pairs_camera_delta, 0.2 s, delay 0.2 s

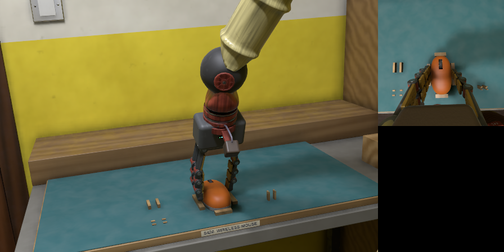R 53 125 893, -3 80 60, 97 -13 22, 56. Camera 429, -7 -96 -28

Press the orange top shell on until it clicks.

position x=+0 y=+1 z=+0 grip=+22
